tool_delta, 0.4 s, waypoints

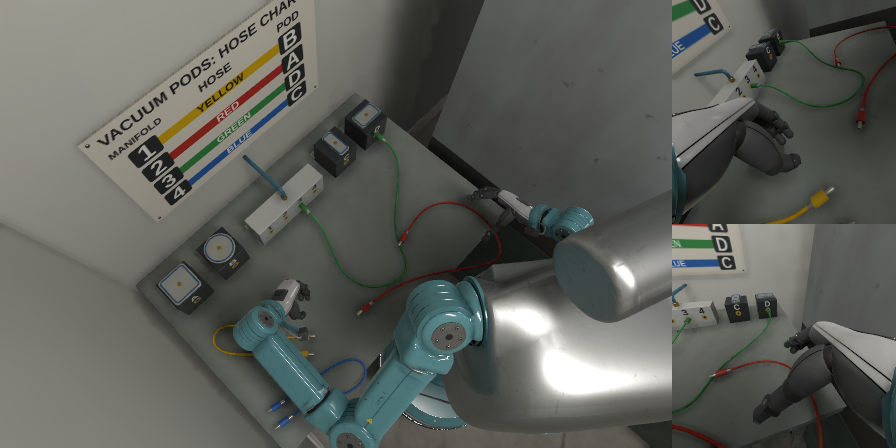R 373 1050 413, -62 77 -12, -18 1 98, 96, tips 15 -12 123, 21 106 124, 4 106 125. L -76 1091 195, 31 94 -12, -5 -11 -99, 26, tips 15 -26 124, 24 -67 125, 6 -67 125. Base. Camera 1181, 0 94 35, 100 -1 0

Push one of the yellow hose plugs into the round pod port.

R500500500 L490567516515462489501t500500500m500500500 B500500500
